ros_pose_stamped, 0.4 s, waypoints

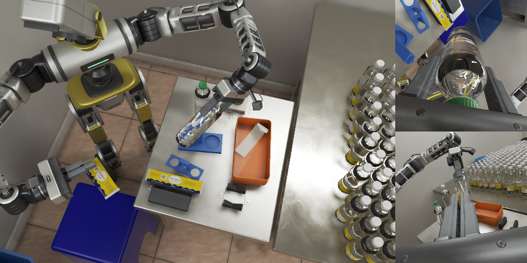R 487 -145 445, 0 100 0, 100 0 0, 2. L 462 239 353, 0 -69 -72, 0 -72 69, 58. Base. Camera 932 -62 1393, -38 20 -90, 47 88 0
right_pose: {position: {x: 0.4869, y: -0.1446, z: 0.4452}, orientation: {x: -0.500, y: -0.500, z: -0.502, w: 0.499}}
right_gripper: {position: 0.0016}
left_pose: {position: {x: 0.4618, y: 0.2393, z: 0.3533}, orientation: {x: 0.929, y: -0.002, z: -0.001, w: 0.371}}
left_gripper: {position: 0.0576}
base: {forward: 0.0000, left: 0.0000, turn_left: 0.000}

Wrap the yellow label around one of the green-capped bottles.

right_pose: {position: {x: 0.4864, y: -0.1447, z: 0.4457}, orientation: {x: -0.500, y: -0.500, z: -0.503, w: 0.498}}
right_gripper: {position: 0.0000}
left_pose: {position: {x: 0.4462, y: 0.1785, z: 0.3643}, orientation: {x: 0.860, y: -0.003, z: 0.000, w: 0.510}}
left_gripper: {position: 0.0478}
